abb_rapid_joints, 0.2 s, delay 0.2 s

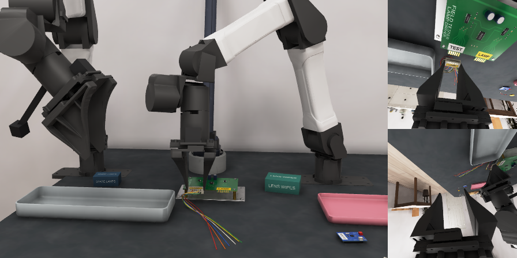R joints 11 13 86 67 49 -70, 410 -149 158, 5 67 -74, -100 6 -2, 50. L joints 58 17 101 54 103 61, 247 1 44, 26 2 -97, -7 100 0, 31. Camera 981 98 310, -97 -13 -20, -13 99 -1
T_ROB_R: MoveAbsJ [11.3,13.0,85.7,67.3,49.5,-70.4], vmax, fine, tool0;
T_ROB_R: g_MoveTo 50.3;
T_ROB_L: MoveAbsJ [58.2,17.4,101.0,54.5,103.1,61.3], vmax, fine, tool0;
T_ROB_L: g_MoveTo 31.2;

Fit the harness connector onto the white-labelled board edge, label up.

T_ROB_L: MoveAbsJ [59.2,17.0,102.7,53.6,103.5,63.9], vmax, fine, tool0;
T_ROB_L: g_MoveTo 21.2;
